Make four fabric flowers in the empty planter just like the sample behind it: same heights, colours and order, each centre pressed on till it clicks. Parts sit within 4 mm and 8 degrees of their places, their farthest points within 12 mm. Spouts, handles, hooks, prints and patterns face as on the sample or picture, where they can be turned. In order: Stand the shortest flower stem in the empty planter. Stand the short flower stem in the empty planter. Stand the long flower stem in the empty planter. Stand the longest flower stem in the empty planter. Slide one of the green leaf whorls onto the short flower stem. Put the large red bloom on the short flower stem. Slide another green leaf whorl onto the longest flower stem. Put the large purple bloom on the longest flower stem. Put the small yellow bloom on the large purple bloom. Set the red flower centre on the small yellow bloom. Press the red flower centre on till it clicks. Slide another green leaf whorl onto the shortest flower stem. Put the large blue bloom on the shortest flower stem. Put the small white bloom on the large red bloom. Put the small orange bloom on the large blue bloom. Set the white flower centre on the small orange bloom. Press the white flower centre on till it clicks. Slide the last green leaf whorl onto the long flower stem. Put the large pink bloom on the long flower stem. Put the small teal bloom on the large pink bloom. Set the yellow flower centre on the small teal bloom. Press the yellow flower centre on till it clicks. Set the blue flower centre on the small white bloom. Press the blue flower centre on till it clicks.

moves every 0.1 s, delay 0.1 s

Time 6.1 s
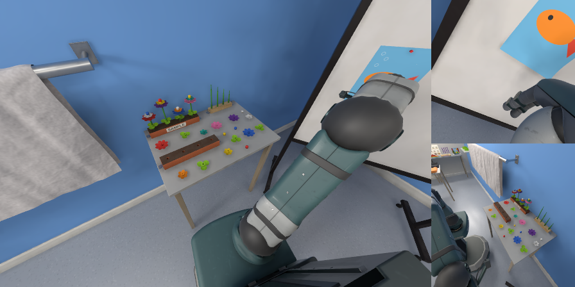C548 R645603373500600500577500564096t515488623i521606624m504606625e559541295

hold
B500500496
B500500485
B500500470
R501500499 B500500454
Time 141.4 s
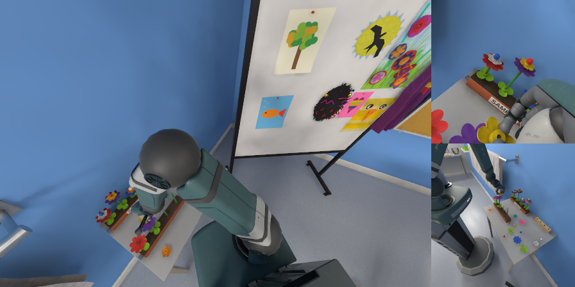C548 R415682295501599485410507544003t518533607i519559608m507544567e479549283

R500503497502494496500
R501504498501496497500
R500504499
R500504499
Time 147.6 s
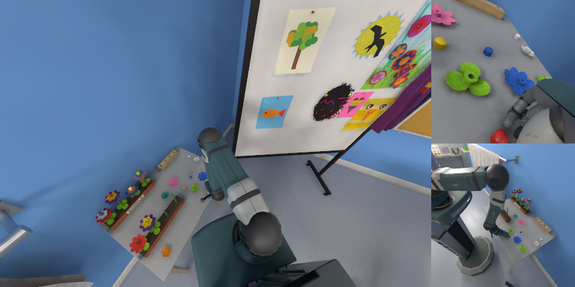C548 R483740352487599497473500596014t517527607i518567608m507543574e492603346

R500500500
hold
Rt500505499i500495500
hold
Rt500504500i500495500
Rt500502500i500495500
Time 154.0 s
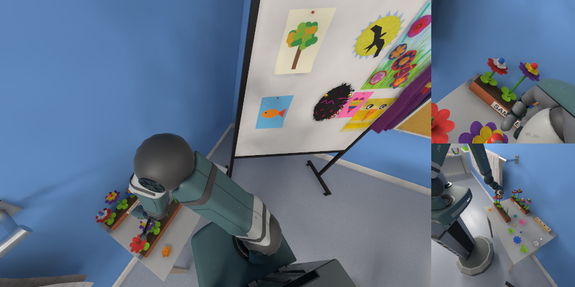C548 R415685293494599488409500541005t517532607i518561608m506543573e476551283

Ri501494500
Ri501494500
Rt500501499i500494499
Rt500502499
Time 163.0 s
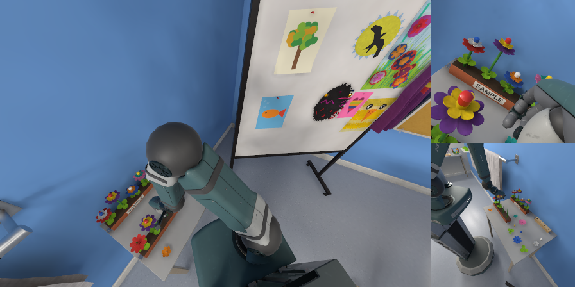C548 R430688305490599486419500558013t517527607i517567607m506543574e479550291

R535518537497519503500
R532518537497519503500
R530519537498519503500
R528521538498519504500
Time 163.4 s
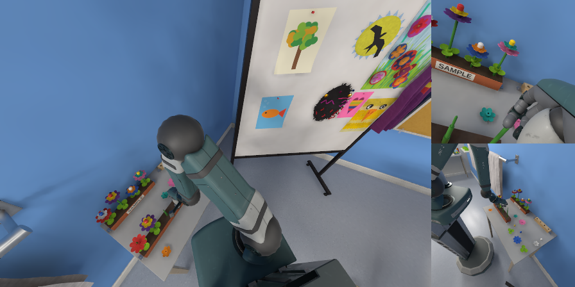C548 R444694319482597485437500578013t517527607i517567607m506543574e479556303

R527523539498519504500
R526526540498519505500
R526529541498519505500
R523534541499518505500
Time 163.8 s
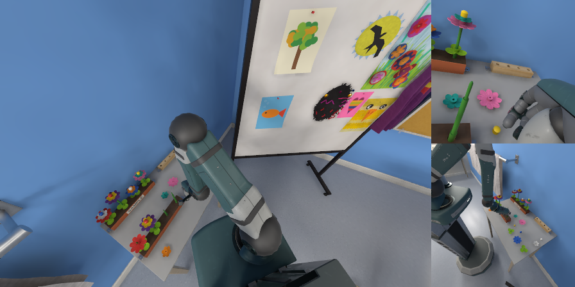C548 R454704334473595488460500592013t517527607i517567607m506543574e480566318

R520538540499516504500
R516543535500513503500
R512547529500510502500
R508544520500506502500
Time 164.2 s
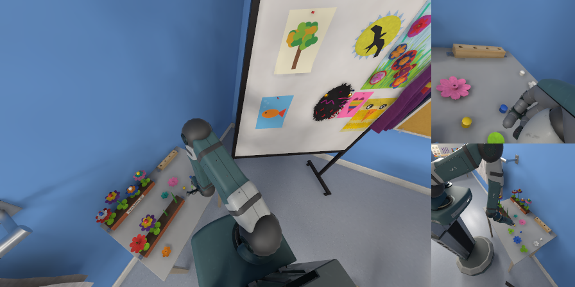C548 R461719349465593493482500598013t517527607i517567607m506543574e482583333

R505533510500503501500
R503519504
R502508501
hold
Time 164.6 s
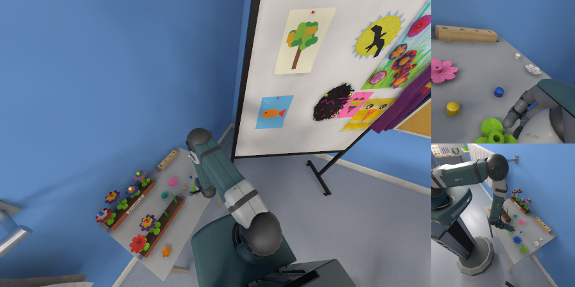C548 R463733355463593495487500599013t517527607i517567607m506543574e483598339

hold
R500499501500500500500
R500501503
R498503506
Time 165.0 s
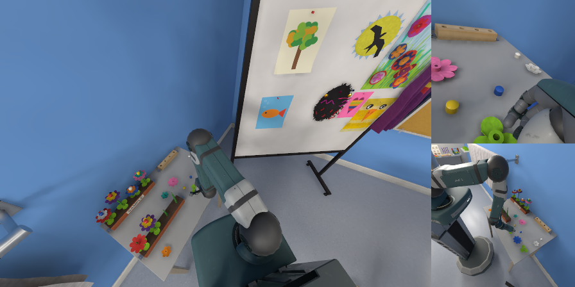C548 R463733355463593495487500599013t517527607i517567607m506543574e483598339

R497506507
R497507507500501500500
R499508505
R500508502
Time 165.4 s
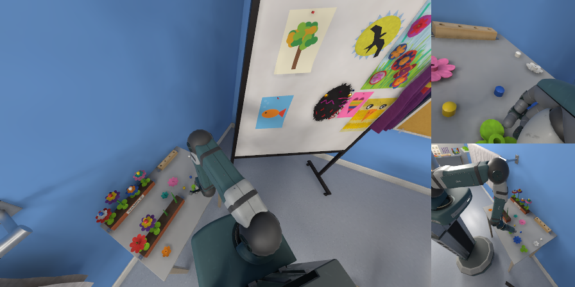C548 R462736358463593495488500599013t517527607i517567607m506543574e483600340

R500508500
R500506500
hold
R501501500
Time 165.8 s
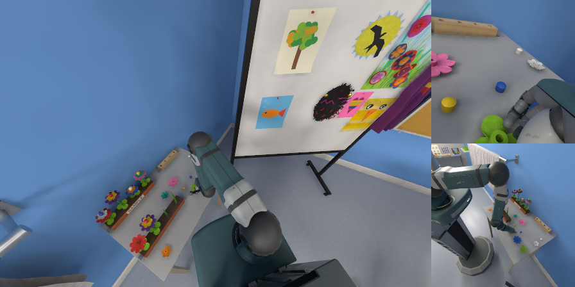C548 R462739358463593495488500599013t517527607i517567607m506543574e483603340

hold
hold
Rt500505500i500495500
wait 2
Ri501495500
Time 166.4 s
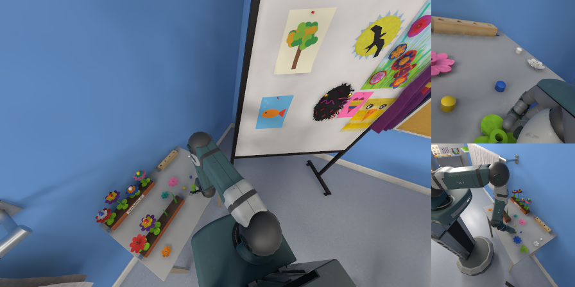C548 R462739358463593496488500599009t517530607i518564608m506543574e483604341

Ri500495500
Rt500501500
Rt500499499i500499499m500500499
Rt500501498i500499498m500500497
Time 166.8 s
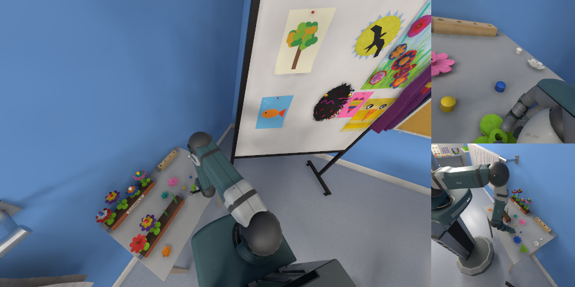C548 R462739358463593496488500599006t517531607i518561608m506543574e483604341

R500500500
R500494500t501504499i501497499m500500497
R499486500m500500497
R499473499t500502500i500497500m500500497
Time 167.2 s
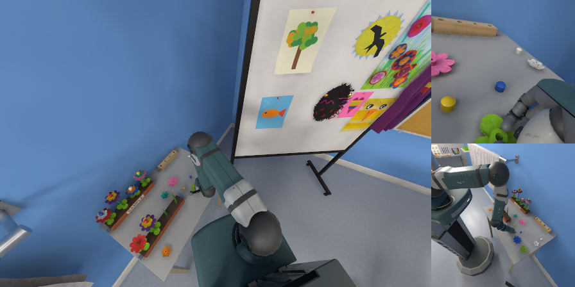C548 R462738358463593495488500599006t517531606i518561607m506543571e483603340

R497461498500499500500t500502499m500500497
R494452495501498500500
R491449491500497500500
R487449487500495500500
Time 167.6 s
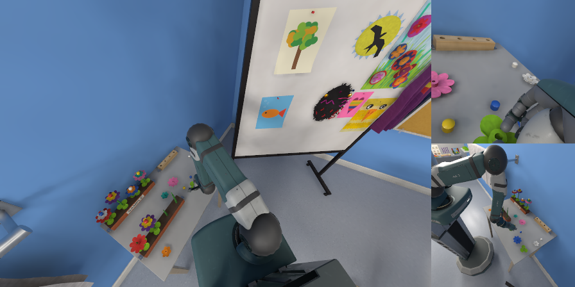C548 R461724357463593495487500599006t518531607i518561608m506543568e484588337

R483451484500494500500i501496498
R478454480500492500500t500503499m500501499
R474458476500491500500
R470463472500490500500t500503498m500501498
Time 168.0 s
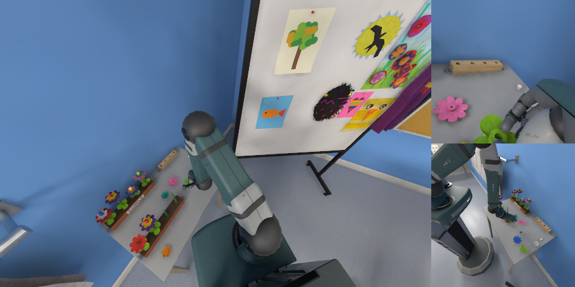C548 R455704351464593493479500598006t518531607i518561608m506544567e485568325

R467469468499489500500
R464476465499487500500m500500498
R462484463500487500500
R461494462500486500500
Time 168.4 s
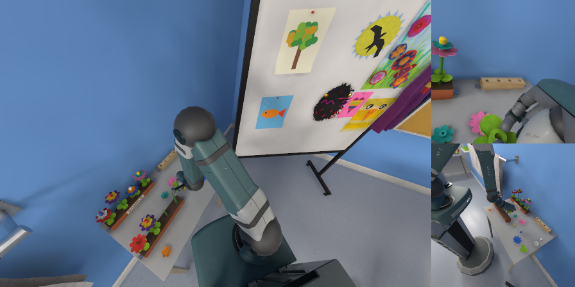C548 R442690339465593487464500593006t518532607i518561608m506545565e485556310

R461504462500487500500
R467518467500489501500
R475527474500492501500
R486528484499495500500
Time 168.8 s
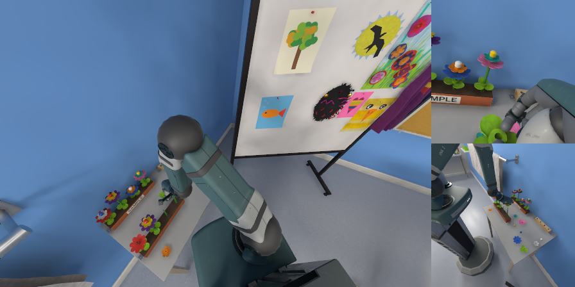C548 R428692324468593481448500585006t518532607i518561608m506544565e477558303

R494521493
R499511498t500502499
R500504499t500501499i500497498m500500501
Rm500500502
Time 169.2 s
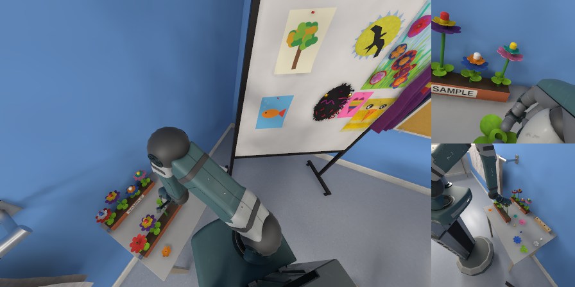C548 R424700320470593479444500583006t518532607i518561608m506544565e470565303

hold
Rm500500502
R501500497500499500500
R502501492500498500500
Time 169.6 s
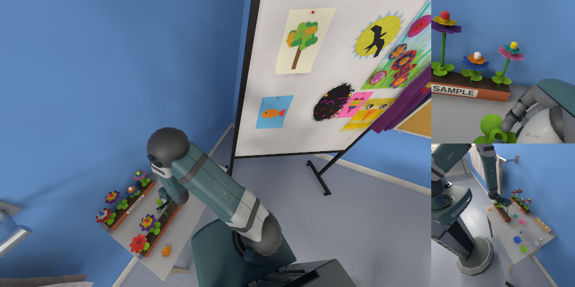C548 R424700320469593479444500583006t518531607i518561608m506544567e469565303

R503503485501497500500
R504506481501496501500
R503507483501496500500
R502507489500497500500
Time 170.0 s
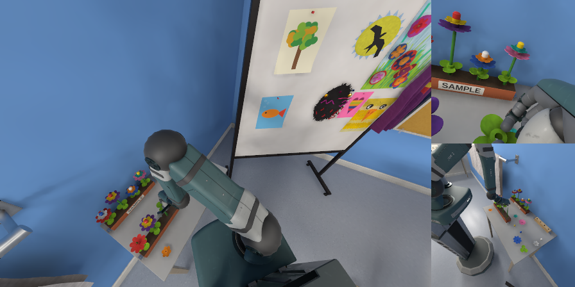C548 R425702315470593478441499580006t518531607i518561608m506544567e468566302

R501506495
R500506498
R500507500
R500510500
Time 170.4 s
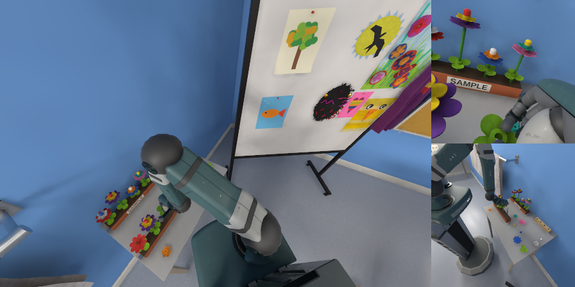C548 R426704312470593478439499579006t518531607i518561608m506544567e465569301

R500514500
R500517500500500500500
R500517500
R501514500
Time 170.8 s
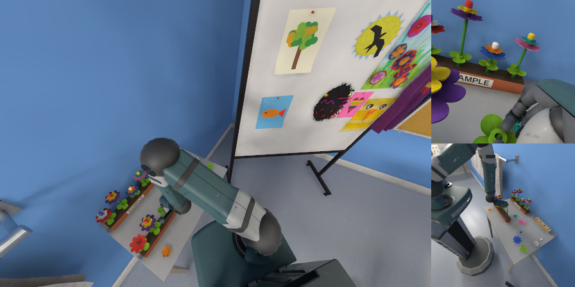C548 R426710312470593478439499579006t518531607i518561608m506544567e462574303

R501511500
R500508501
hold
R500501500
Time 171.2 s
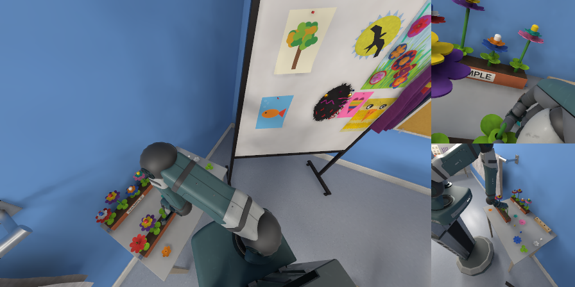C548 R426715312471593478439499579006t518531607i518561608m506544567e460579304

hold
hold
R500507501
R500515501
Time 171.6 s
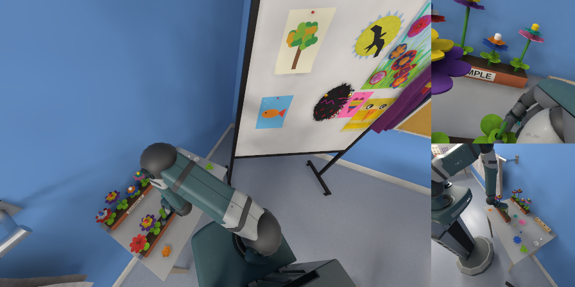C548 R426715312470593478439499579006t518531607i518561608m506544567e460580304

R500519500
R500518500
R500511500
R501504500
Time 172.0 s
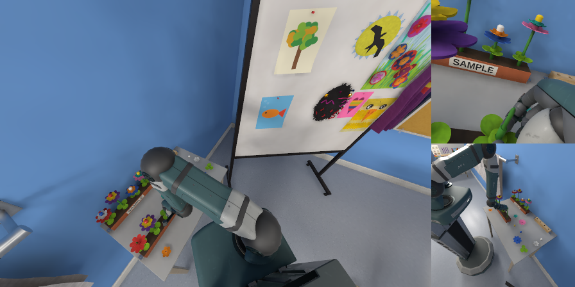C548 R426722312471593478439499579006t518531607i518561608m506544567e457586305

hold
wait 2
Rt500501500i500499500
Rt500499500i500501500
Rt500496501i500503500
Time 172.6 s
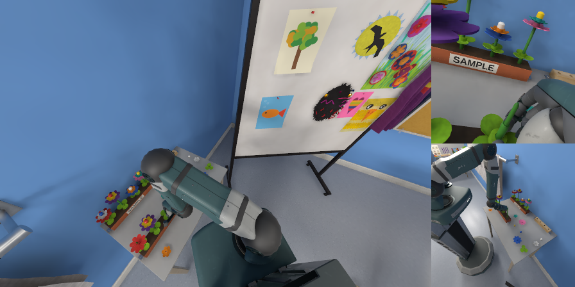C548 R426723312470593478439499579006t518531607i518561608m506544567e457587305

Ri500504500
Rt500498500m500500501
Rm500499504
Rm500499505
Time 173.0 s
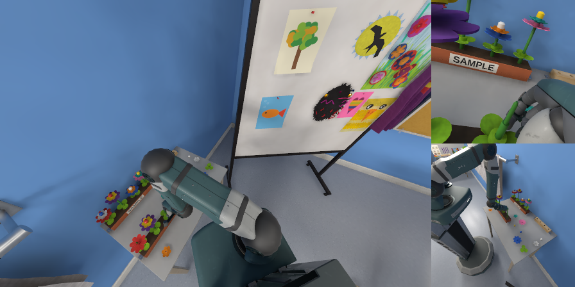C548 R426723312471593478439499579011t518528607i518564608m506544567e457587305

R500498500m500500505
R501491501m500500503
R503482502500501500500m500500502
R507466505
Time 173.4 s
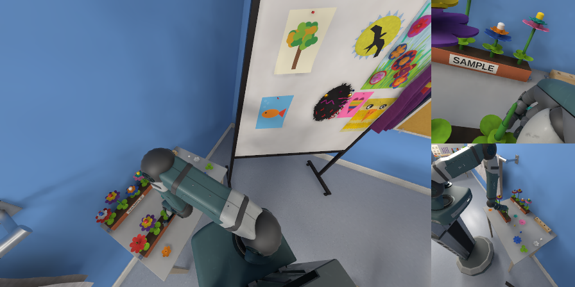C548 R426722312471593478439499579011t518528607i518565608m506544573e458586305

R510453508500502499500
R514446511501503499500
R519448515501504498500
R524458523501506498500
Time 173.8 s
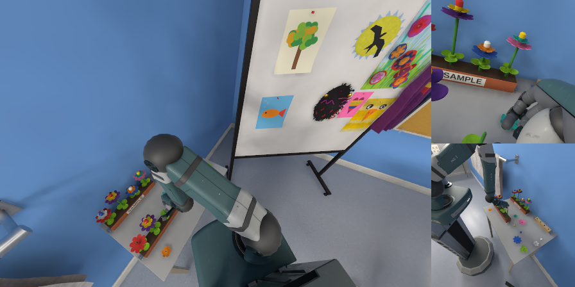C548 R430704315470593480441499581011t518528607i518565608m506543574e467569304

R529471531501509498500
R533491538501510497500
R535508543502511496500
R534520546502511496500
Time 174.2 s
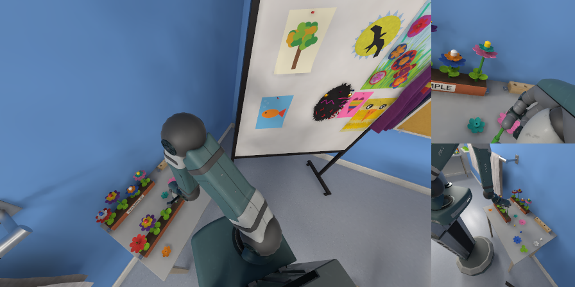C548 R441692327471594484450499587011t518528607i518565608m506543574e481556306

R532526546502511496500
R531531544502510496500
R530533543502509496500
R529534543501508496500
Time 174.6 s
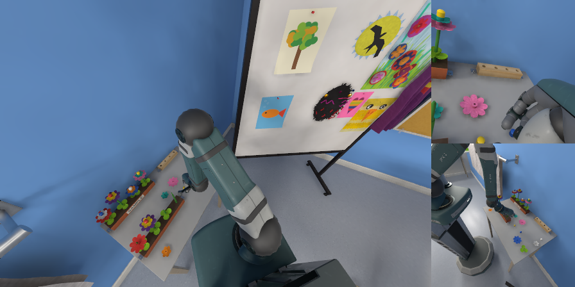C548 R453702345474596490464500593011t518528607i518565608m506543574e484564320

R528535543501508497500
R528536543501508497500
R527537542501508498500
R526537541501508498500
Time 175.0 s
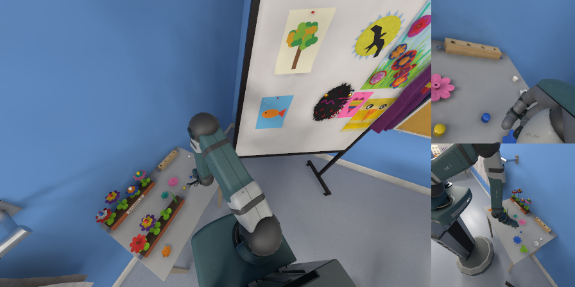C548 R464716362478597494475500597011t518528607i518565608m506543574e489578334

R524536537501507499500
R518529528501505499500
R512521518501503499500
R507511509500502500500
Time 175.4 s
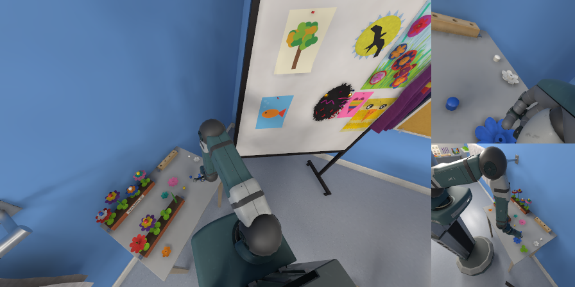C548 R473730376479598496484500599011t518528607i518565608m506543574e495592344

R503504503500501500500
hold
hold
R500502503
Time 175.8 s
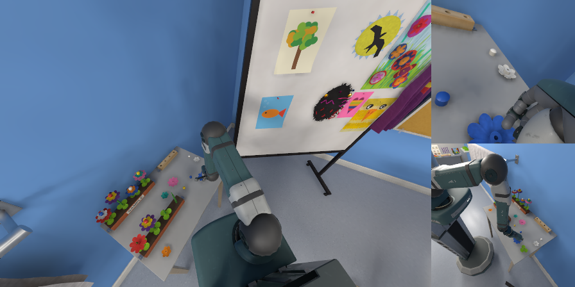C548 R474733379480598497486500599011t518528607i518565608m506543574e496595345

R500505507
R500508508500501500500
R500510506
R500509503
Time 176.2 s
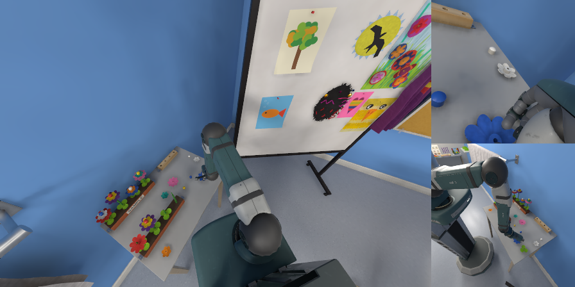C548 R474736381479598497486500599011t518528607i518565608m506543574e496597346

R500508501
R500506500
R500505500
hold
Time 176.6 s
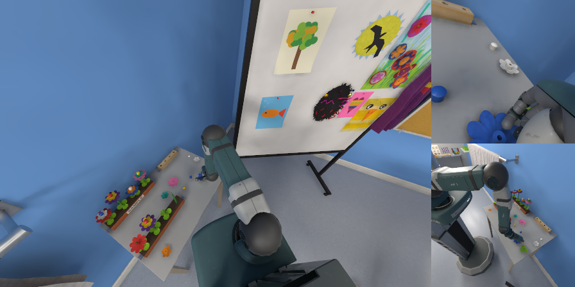C548 R474739381479598497486500599011t518528607i518565608m506543574e496600347

hold
hold
Rt500505500i500495500
hold
Ri500495500
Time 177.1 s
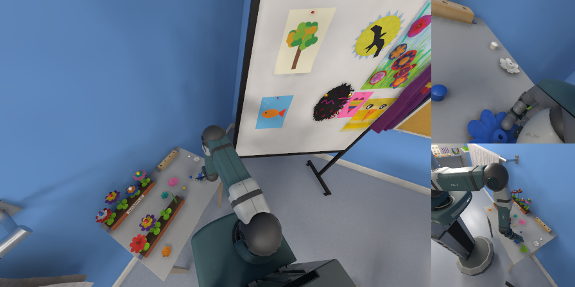C548 R474739381479598497486500599008t518530607i518563608m506543574e496601347

Rt500503500i501495500
Rt500498499i500499499
Rt500500498i501497498m500500498
R500497500t500501498m500500497
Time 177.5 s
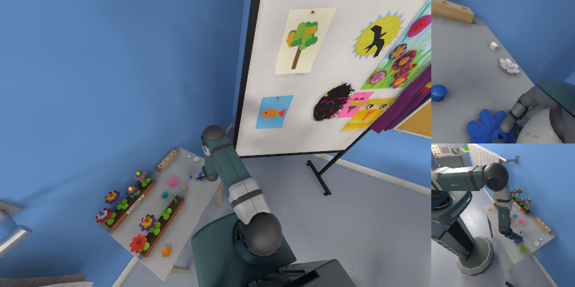C548 R474739381479598497486500599005t518532607i518560608m506543574e496601347

R500490500t500503499i500497499m500500497
R496479497500499500500t500503499m500500497
R488467491500497500500i500497499m500500497
R480460484500494500500t501503499i501496499m500500497
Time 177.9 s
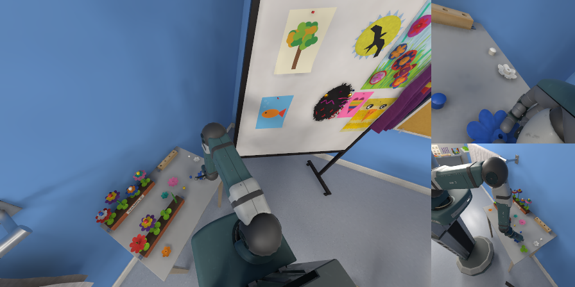C548 R473733381479598497486500599004t518533606i518559608m507543570e496597346

R474457478500492500500m500500497
R471458474500491500500m500500497
R469460472500491500500
R468462470499490500500
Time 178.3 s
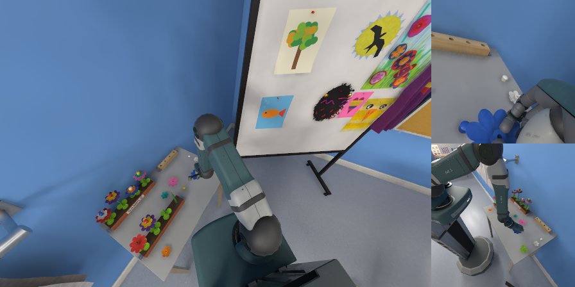C548 R463716372480598495475499597003t518533607i519559608m507544566e491580337

R467464467499489500500t500503498m500501498
R466466465500489500500
R466468464500489500500
R466470462499488500500
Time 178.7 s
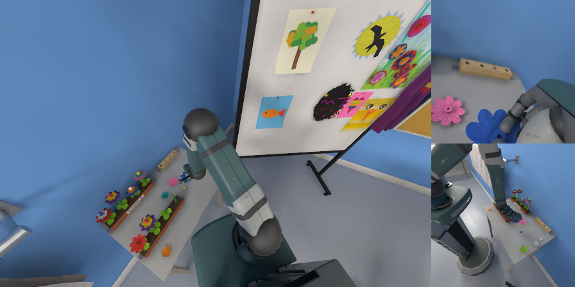C548 R450702359481598492460499592004t518533606i519559608m507544564e487566325

R465472460499488500500
R465476458500487500500
R465480456500487500500
R465488454500487500500
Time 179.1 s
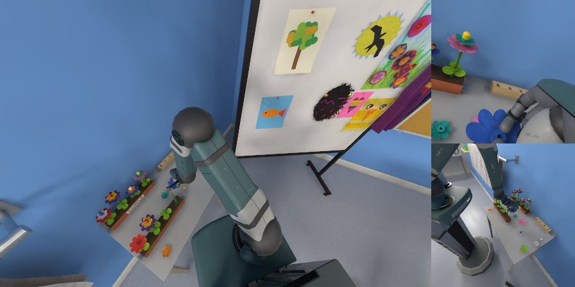C548 R437691343483598489445500583004t518533606i519559608m507545564e484557311

R466496453499487500500
R471510457499488500500
R477524465500490500500
R485530476500493501500
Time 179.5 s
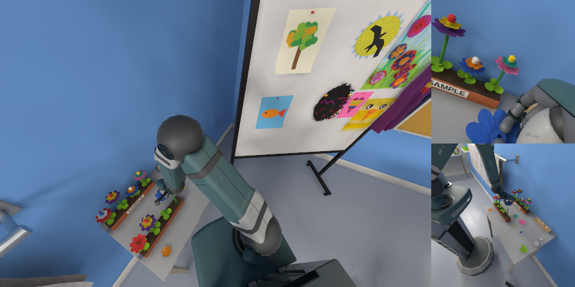C548 R425691326486598486431500572004t518533606i519559608m507545564e479555302

R492527487
R497517494
R500508498
hold
